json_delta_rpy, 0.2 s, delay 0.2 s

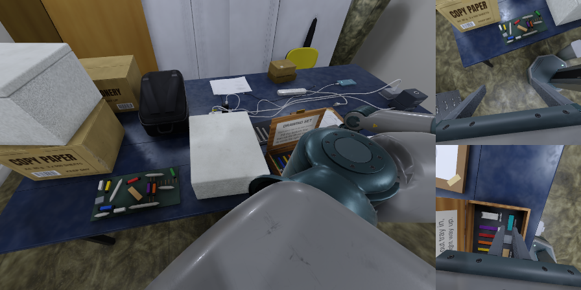R 56 -679 827, 0 -1 -100, -87 48 -1, 21. L 372 414 1114, 21 -21 -95, -71 -70 0, 128. Base. Head -45 52. Camera 104 -53 1449, 44 -44 -78, -70 -71 0

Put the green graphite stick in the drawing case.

{"right": {"position": {"x": 38.9, "y": 25.9, "z": 31.0}, "rotation": {"roll": 0.3, "pitch": 0.2, "yaw": 0.9}}}
